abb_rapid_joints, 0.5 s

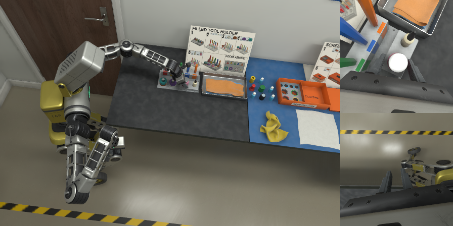R joints 114 95 -74 141 121 -115 -33, 208 -326 182, 0 0 -100, -100 7 0, 25. L joints 91 15 -100 50 -101 59 38, 693 132 45, 50 -2 -87, -4 -100 0, 60. Torso joints 304. Base. Camera 317 -815 1387, 15 48 -87, 98 -20 6
T_ROB_R: MoveAbsJ [113.8,95.3,-74.4,141.4,121.4,-115.0,-33.2], vmax, fine, tool0;
T_ROB_R: g_MoveTo 24.5;
T_ROB_L: MoveAbsJ [90.9,15.1,-100.0,50.1,-101.3,58.5,38.2], vmax, fine, tool0;
T_ROB_L: g_MoveTo 59.7;
Set_torso [304.2];
Set_base [0.0,0.0,0.0];

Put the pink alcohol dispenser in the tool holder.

T_ROB_R: g_MoveTo 76.7;
T_ROB_L: MoveAbsJ [92.8,16.5,-99.7,53.1,-101.1,60.4,39.3], vmax, fine, tool0;
Set_base [-0.1,0.0,0.0];
